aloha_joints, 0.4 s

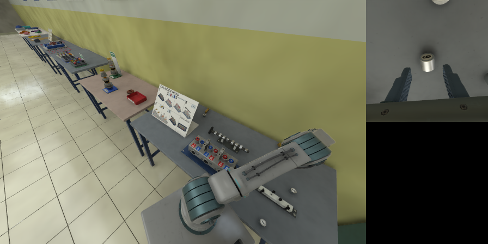R joints 101 68 16 55 -15 73 -171, 13 -629 62, 2 23 -97, -99 10 0, 48. Torso joints 604. Base. Head -29 45. Camera -5 110 779, 62 -35 -70, -49 -87 0
[1.771, 1.182, 0.283, 0.953, -0.263, 1.274, -2.991, 0.43, 0.604, 0.000, 0.000, 0.000, -0.510, 0.778]

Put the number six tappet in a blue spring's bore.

[1.768, 1.203, 0.286, 0.915, -0.269, 1.300, -3.020, 0.43, 0.604, 0.000, 0.000, 0.000, -0.510, 0.778]
